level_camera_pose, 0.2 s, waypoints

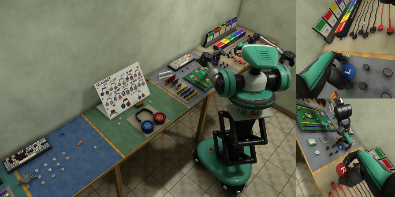R 852 1299 1942, 1 100 0, -95 1 30, 47, tips 15 15 124, 24 77 126, 6 77 126, -10 41 62, -21 40 56. L 659 1411 1971, 1 100 1, -4 1 -100, 69, tips 15 -5 124, 24 -89 126, 6 -89 126, -10 -40 66, -21 -39 59. Base. Camera 1426, 0 70 72, 100 0 0
R713825736501600500405501530047t500500500i500500500m500500500r500500500l500500500 L665853743501600501496501400069t500500500i500500500m500500500r500500500l500500500 B500500500

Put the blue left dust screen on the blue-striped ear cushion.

R713825736501600500405501530032t500504500i500498500m500498500 L665854743501600501496501400057t500495500i500507500m500506500l499500500
